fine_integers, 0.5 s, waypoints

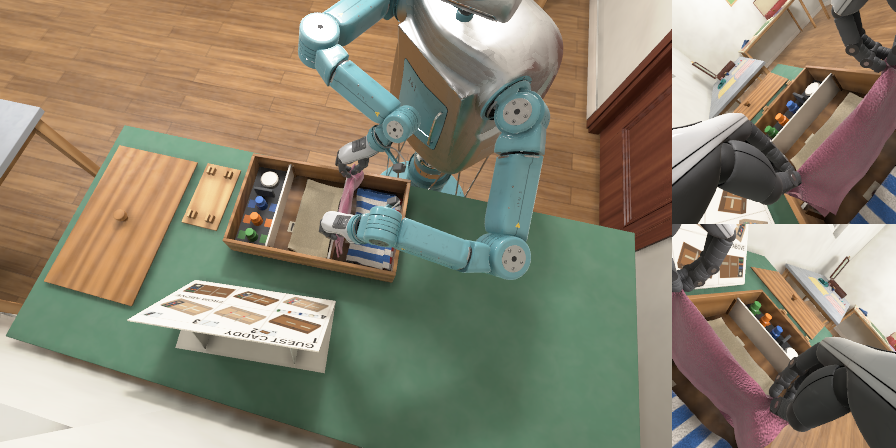R 392 69 178, 3 -2 -100, 86 -51 3, 0, tips 14 43 122, 23 56 124, 4 55 124. L 512 209 178, 2 -3 -100, -63 78 -4, 0, tips 19 -44 123, 16 -58 125, 4 -52 123. Base. Camera 640 513 1063, -14 -35 -93, -88 48 -4
39227,6938,17788,27057,15372,234,0,1450,4343,12208,2345,5649,12433,390,5511,12411,51213,20855,17757,-10484,29536,-548,0,1911,-4395,12261,1628,-5757,12505,373,-5181,12304,0,0,0

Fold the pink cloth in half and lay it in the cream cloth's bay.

42582,4033,15979,26806,15251,525,0,1905,6567,11124,2010,4119,11739,463,4770,12052,54620,17922,15970,-10424,29401,-1014,0,1848,-6695,11090,1949,-3812,11679,443,-4670,12027,1,0,0
